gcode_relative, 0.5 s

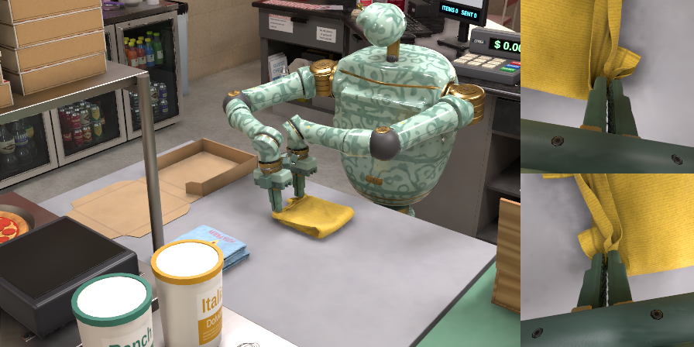R 484 -158 884, 0 16 -99, 8 98 16, 4. L 362 -156 882, 2 7 -100, -7 -99 -7, 4. Base. Camera 1886 805 1810, -73 -53 -43, -58 81 -1

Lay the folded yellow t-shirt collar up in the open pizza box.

T1 G91 G1 X-0.7 Y-8.8 Z11.5 A-5.1 B0.4 C0.1 S28.8
T2 G91 G1 X-0.4 Y-8.6 Z11.7 A-5.1 B0.6 C-0.1 S28.7
